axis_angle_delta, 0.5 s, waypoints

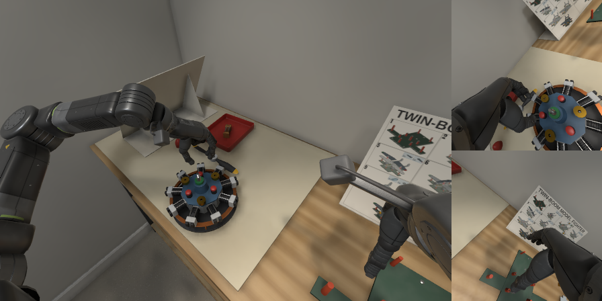R 528 -231 1074, 0 0 -100, 100 0 0, 96, tips 15 -12 123, 21 106 124, 4 106 125, -13 107 122, -28 104 102. L 516 189 998, 0 0 -100, -94 34 0, 37, tips 15 -21 124, 24 -73 125, 6 -73 125, -10 -40 66, -21 -39 59. Base. Camera 282 -162 1398, 51 53 -68, 67 -74 -8

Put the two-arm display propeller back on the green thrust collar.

right position: 0.0 0.0 0.0
left position: 10.7 7.5 -9.8; rotation: -0.01 -0.01 1.00 16.9; thumb: 0.0 0.0 0.0; middle: 0.0 0.0 0.0; ring: 0.0 0.0 0.0; little: 0.0 0.0 0.0
base: 0.0 0.0 0.0
